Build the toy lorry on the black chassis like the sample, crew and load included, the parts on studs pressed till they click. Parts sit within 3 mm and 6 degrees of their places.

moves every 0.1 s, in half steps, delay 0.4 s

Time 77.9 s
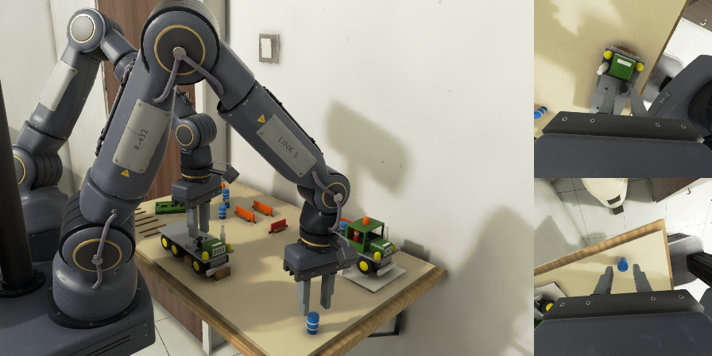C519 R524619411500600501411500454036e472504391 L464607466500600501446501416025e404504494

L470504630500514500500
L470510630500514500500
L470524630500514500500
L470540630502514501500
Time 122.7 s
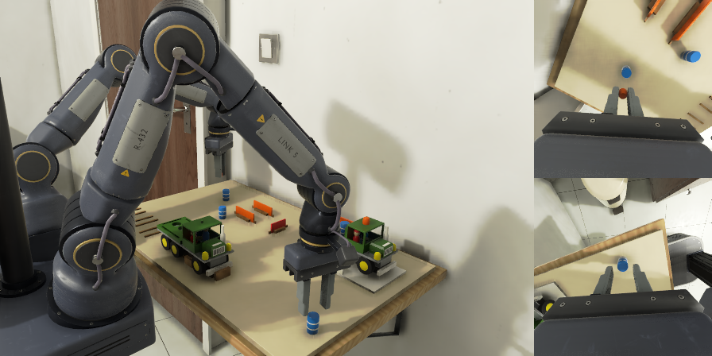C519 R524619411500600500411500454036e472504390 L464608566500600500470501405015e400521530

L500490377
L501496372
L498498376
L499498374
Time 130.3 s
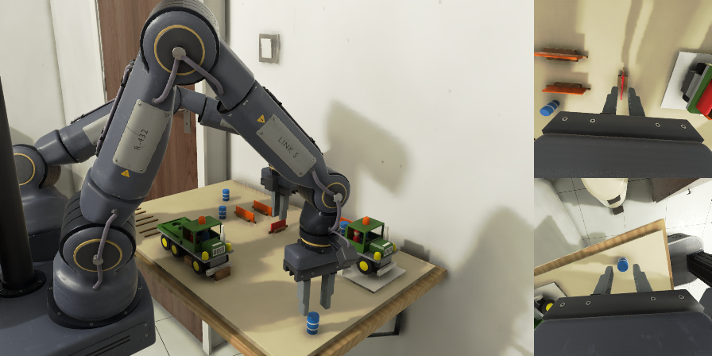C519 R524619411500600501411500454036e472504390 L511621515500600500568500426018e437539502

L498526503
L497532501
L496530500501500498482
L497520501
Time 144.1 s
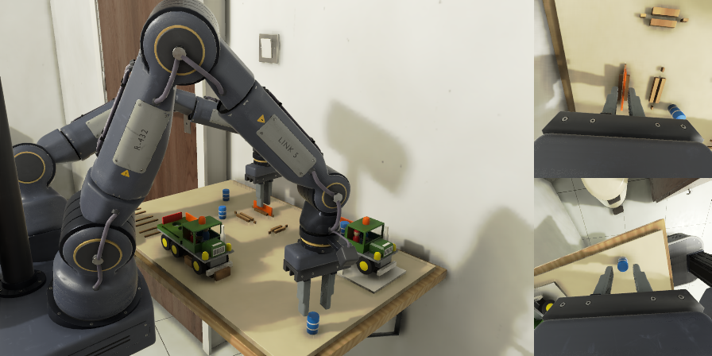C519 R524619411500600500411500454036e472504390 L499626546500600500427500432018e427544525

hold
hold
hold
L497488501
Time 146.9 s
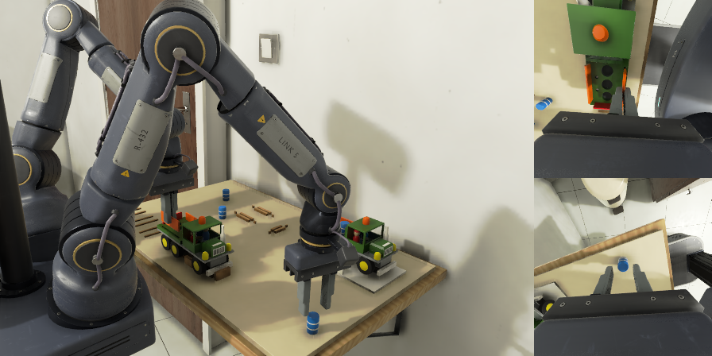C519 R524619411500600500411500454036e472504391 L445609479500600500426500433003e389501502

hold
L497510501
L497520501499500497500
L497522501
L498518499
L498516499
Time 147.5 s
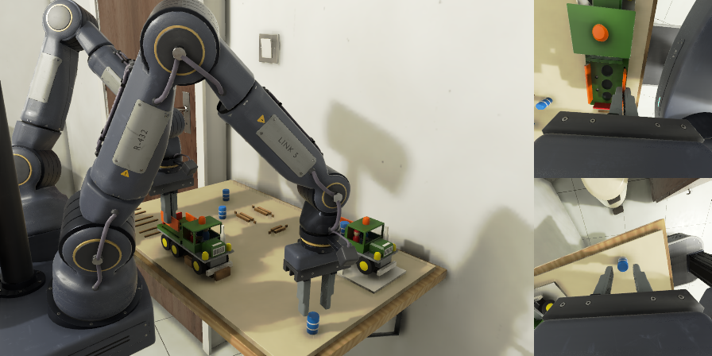C519 R524619411500600500411500454036e472504391 L445610479500600500426500433003e389501502

L498514499
hold
hold
hold
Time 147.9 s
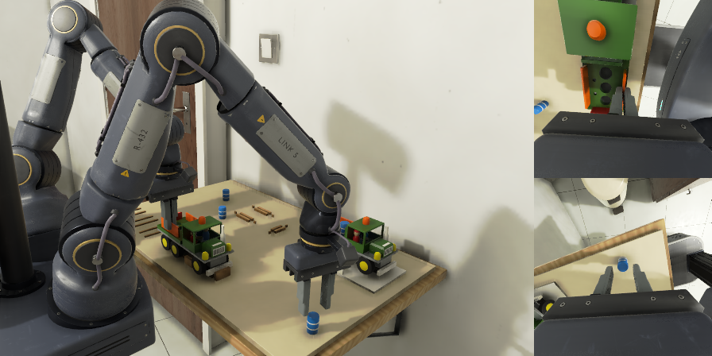C519 R524619411500600500411500454036e472504391 L445615479501600500426501433003e392502502

R498514503
R497528505
R496538502
R497534501500500500464 L499500502500500500511
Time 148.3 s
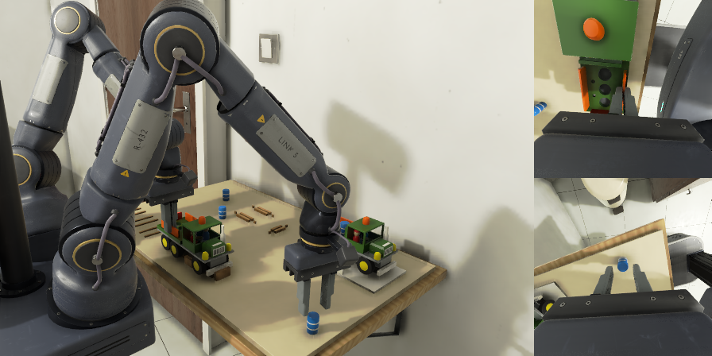C519 R524619411500600500411500454036e472504391 L445615479501600500426501433003e393502502

R497522501
hold
hold
hold
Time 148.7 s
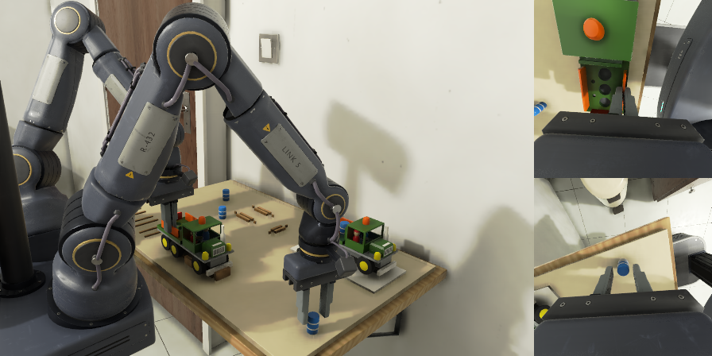C519 R524626411500600500411500454036e477507392 L445615479501600500426501433003e393502502

hold
R497496501 L497494498
R492486505 L497476498
R484474514 L500454504
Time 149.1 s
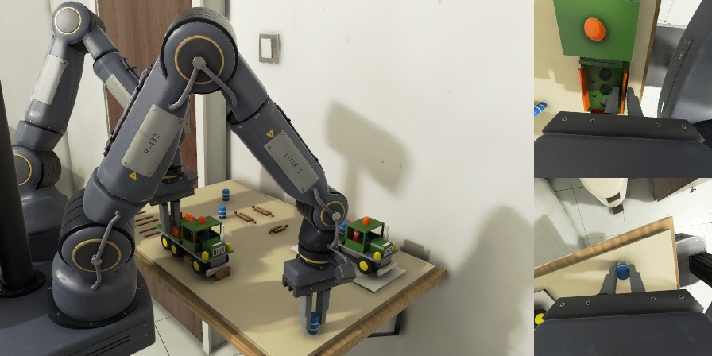C519 R524627411500600500411500454021e478507393 L445615479501600500426501433014e393502502

R460456536500496500500 L503448525
R438440560500492500500 L512452552500500500522
R418430581500490500500 L522470585
R409428591500490500500 L529488611
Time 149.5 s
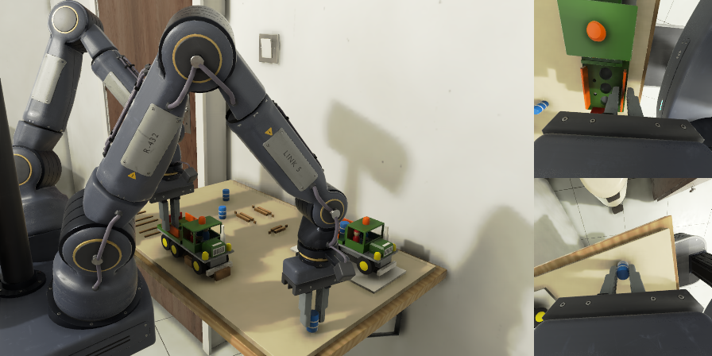C519 R522624413500600500411500453021e476506392 L445609480501600500426501433014e390501502

R405430594500490500500 L532500625
R404428595500490500500 L534500629
R403428593501490503500 L533500627
R405430594501490503500 L534500626
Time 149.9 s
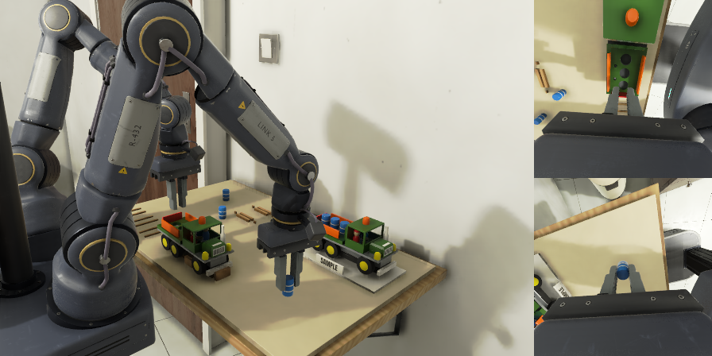C519 R505610430501600500415501447021e463500389 L450604498501600500426501433028e385501508

R403436597501490503500 L534500629
R404450595502490501500 L534500626
R402468594502490501500 L536502627500498500500
R404486595502490501500 L536512627
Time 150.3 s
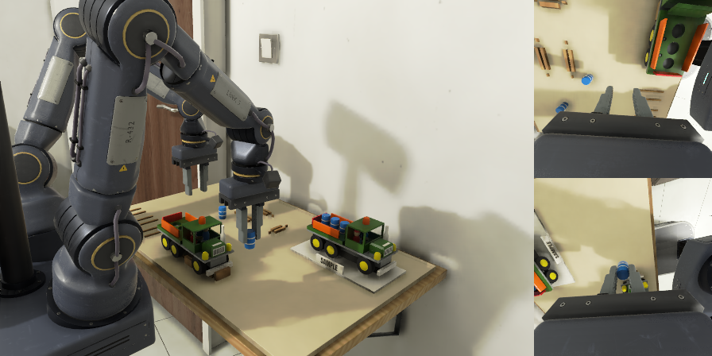C519 R486595449501600500419501441021e457499387 L457604525500600500426500433036e389506516

R410508590499490502500 L534540621
R417528582499490502500 L532566617
R441558560 L525568592
R465582532502496501500 L516552560
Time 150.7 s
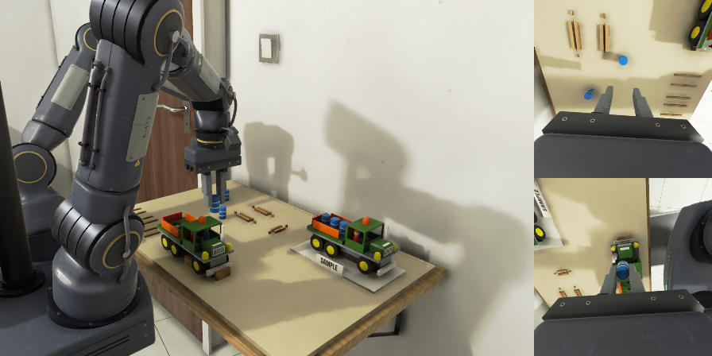C519 R466590469501600500423501436021e460499395 L465606551500600499426500433036e396515526

R486576510 L508526524
R496556500 L503508507
R499526497
R499510497
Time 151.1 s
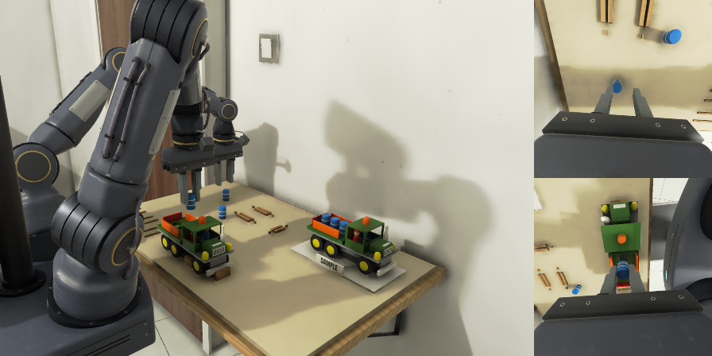C519 R456601479500600499426500433021e466501413 L469618568500600499426499433036e404529535

hold
hold
hold
hold
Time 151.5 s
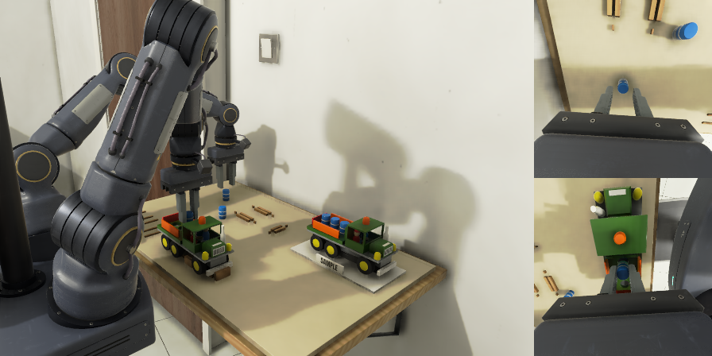C519 R455608479500600500426500432021e467502418 L469619569500600500426500433036e405530536

R501498498 L499498497
L500498496
R501500498
R499500497
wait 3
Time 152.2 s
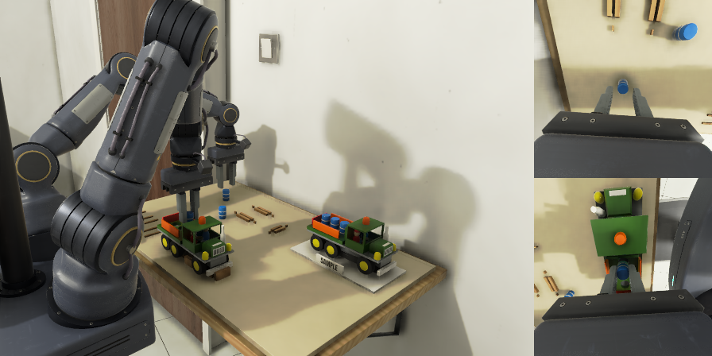C519 R456608479500600500426500432021e467502418 L470619568500600500426500433036e405530535

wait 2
R498508499502500501500
R498518499
R498522499
R498520499
R498514499
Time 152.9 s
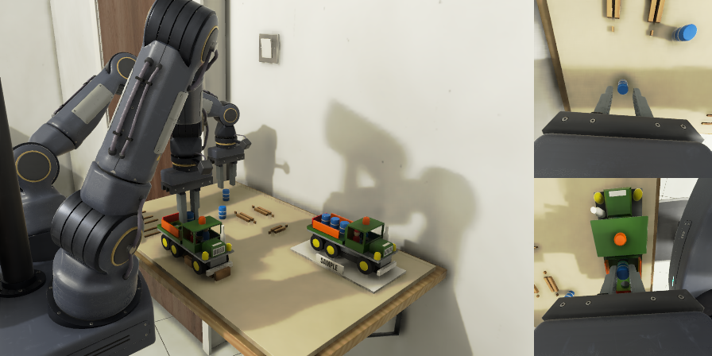C519 R456609479500600501426500432021e467502418 L470619568500600500426500433036e405530535

R498512499
hold
hold
hold
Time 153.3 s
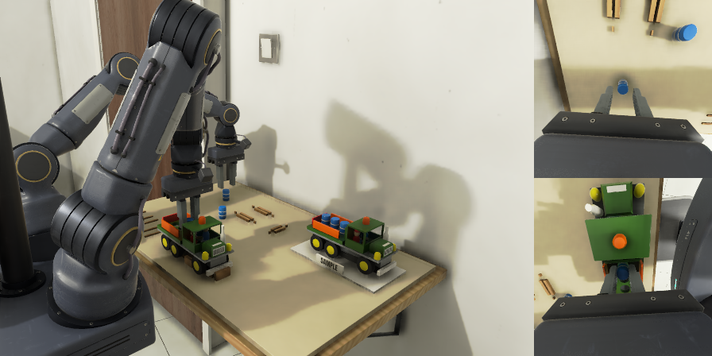C519 R456613479499600501426500432021e468503421 L470619568500600500426500433036e405530535

L497514501
L496530502
L496540500
R498500499500500500510 L498536499500500500464
L498522499
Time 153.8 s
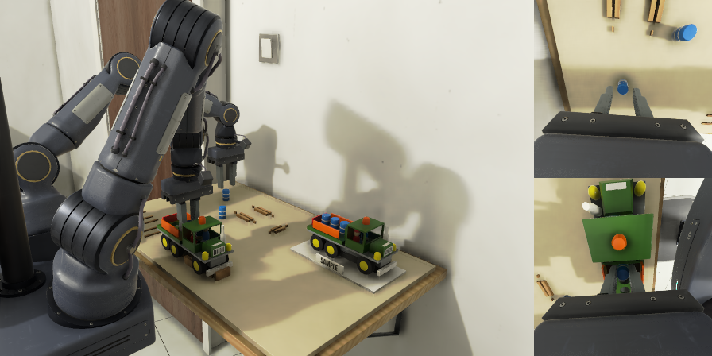C519 R455614479499600501426500432021e468503422 L470620569501600500426500433036e405530536

hold
hold
hold
hold
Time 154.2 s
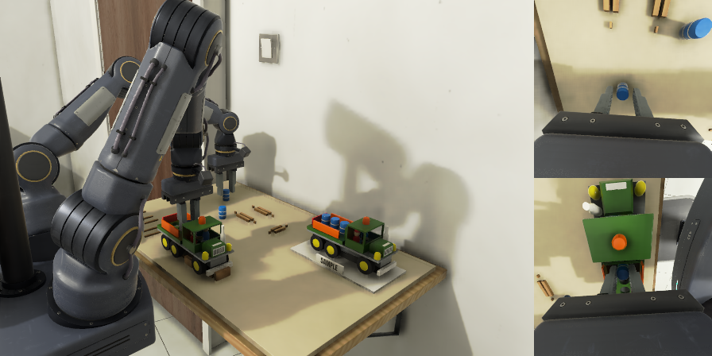C519 R455614479499600501426500432021e468503422 L469627569500600499426500433036e407533537

R499496497 L499496497
R499478497 L498488489
R501454498 L493474477
R504422498 L486454444
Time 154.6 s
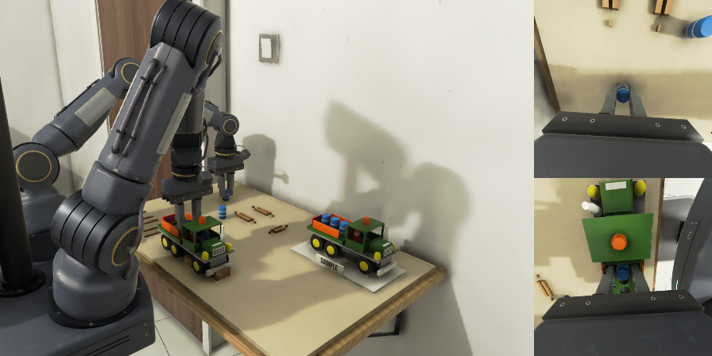C519 R455614479499600501426500432031e468503422 L469627569500600500426500433021e406533537

R513406491500500500530 L480440409
R540422474 L475430382
R572454458 L472430373
R598488443 L471436370
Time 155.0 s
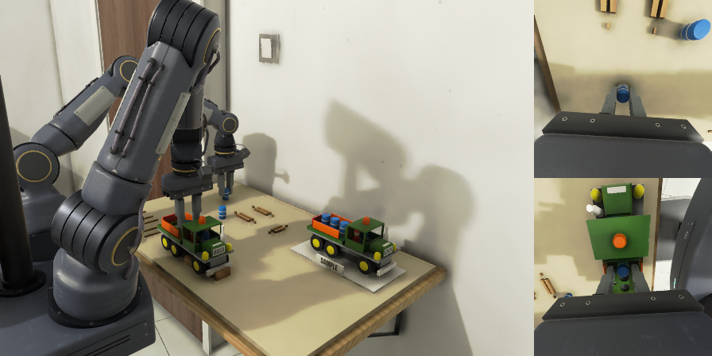C519 R456605479499600501426500432031e467501416 L468623564500600500426500433020e404528534

R611510438 L469444369
R618530433 L470460365
R615546435 L469480369
R615556435 L470492367
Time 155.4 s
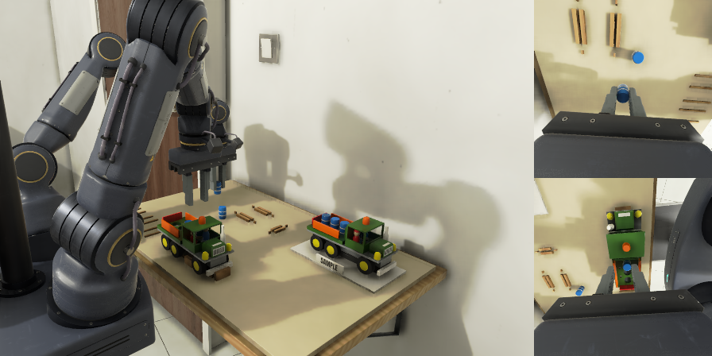C519 R466594474499600501426500432037e465500402 L463610542501600500426501433020e395513523

R608556438 L471498370
R586544450 L470500372
R556528467 L473500379500500500500e500482455
R526512486 L477500410
